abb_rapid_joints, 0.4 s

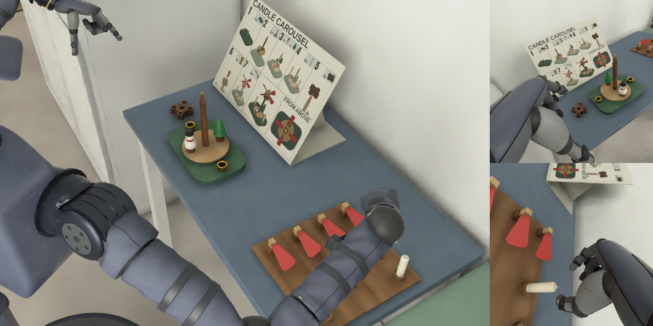R joints -10 65 30 85 89 -61 -70, 491 -610 872, 38 -28 -88, 75 65 11, 28, tips 15 17 125, 15 76 126, 7 44 74, -10 40 66, -22 39 59. L joints 65 50 -36 90 102 -79 -3, 559 212 1029, -15 -41 -90, -74 66 -17, 72, tips 15 12 123, 15 -105 124, 6 -44 74, -10 -40 66, -21 -39 60. Torso joints 596. Base. Camera -324 -739 1838, 61 36 -71, 50 -87 -1
T_ROB_R: MoveAbsJ [-10.4,65.2,29.8,85.2,89.4,-61.0,-69.6], vmax, fine, tool0;
T_ROB_R: g_MoveTo 28.0;
T_ROB_R: Set_thumb [15.5,17.2,124.6];
T_ROB_R: Set_index [14.6,76.4,125.5];
T_ROB_R: Set_middle [6.5,43.9,74.0];
T_ROB_R: Set_ring [-9.7,40.0,65.9];
T_ROB_R: Set_little [-21.6,39.3,59.3];
T_ROB_L: MoveAbsJ [64.6,50.4,-36.3,90.2,101.6,-79.2,-2.6], vmax, fine, tool0;
T_ROB_L: g_MoveTo 71.9;
T_ROB_L: Set_thumb [15.1,12.3,123.0];
T_ROB_L: Set_index [15.1,-105.5,123.6];
T_ROB_L: Set_middle [6.3,-43.7,74.4];
T_ROB_L: Set_ring [-9.9,-40.2,66.0];
T_ROB_L: Set_little [-21.4,-39.0,59.7];
Set_torso [595.6];
Set_base [0.0,0.0,0.0];

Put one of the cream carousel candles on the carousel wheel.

T_ROB_R: MoveAbsJ [-10.1,64.9,29.4,83.9,89.5,-60.8,-71.3], vmax, fine, tool0;
T_ROB_R: g_MoveTo 28.3;
T_ROB_R: Set_index [14.6,76.3,125.5];
T_ROB_R: Set_middle [6.5,43.9,74.1];
T_ROB_R: Set_ring [-9.7,40.0,66.5];
T_ROB_R: Set_little [-21.4,39.9,59.2];
T_ROB_L: g_MoveTo 71.7;
T_ROB_L: Set_thumb [15.0,12.0,123.1];
T_ROB_L: Set_index [15.4,-105.7,124.2];
T_ROB_L: Set_middle [6.1,-43.8,73.8];
T_ROB_L: Set_ring [-9.9,-40.2,65.8];
T_ROB_L: Set_little [-21.1,-39.0,59.7];
Set_base [0.0,-0.1,0.0];
